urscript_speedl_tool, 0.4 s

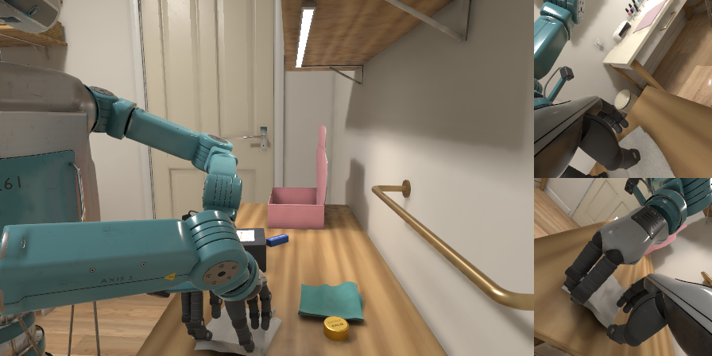R -22 335 454, 15 99 3, 25 -7 97, 34, tips 15 22 124, 21 71 125, 4 71 125. L -99 336 481, 14 99 -3, 25 0 97, 41, tips 15 -19 124, 21 -75 125, 4 -75 125. Base. Camera 378, 0 19 98, 100 0 0

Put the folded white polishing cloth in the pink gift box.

speedl(in_tool([0.007, -0.005, 0.058, 0.00, 0.00, 0.00]), a=5) # right
rq_move(165) # right
set_thumb([0.000, 0.000, 0.000]) # right
set_index([0.000, 0.000, 0.000]) # right
set_middle([0.000, 0.000, 0.000]) # right
speedl(in_tool([0.009, -0.003, 0.060, 0.00, 0.00, 0.00]), a=5) # left
rq_move(146) # left
set_thumb([0.000, 0.000, 0.000]) # left
set_index([0.000, 0.000, 0.000]) # left
set_middle([0.000, 0.000, 0.000]) # left
set_base([0.000, 0.000, 0.000])
